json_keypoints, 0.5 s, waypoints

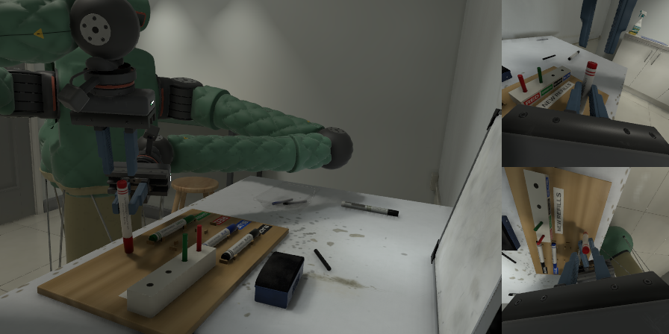R 746 -75 182, -22 11 -97, -47 -88 1, 26. L 723 -64 107, 87 -43 -24, -44 -90 0, 15. Base. Camera 1359 -172 320, -86 46 -22, 46 89 5
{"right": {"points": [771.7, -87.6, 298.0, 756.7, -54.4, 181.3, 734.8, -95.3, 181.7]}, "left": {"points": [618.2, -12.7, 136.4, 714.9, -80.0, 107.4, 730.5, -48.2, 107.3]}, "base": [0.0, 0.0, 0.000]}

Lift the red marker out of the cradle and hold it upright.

{"right": {"points": [766.4, -85.7, 286.7, 751.9, -54.7, 169.7, 732.0, -92.1, 170.0]}, "left": {"points": [618.3, -12.7, 136.4, 718.2, -73.2, 107.1, 727.2, -54.9, 107.1]}, "base": [0.1, 0.0, 0.000]}
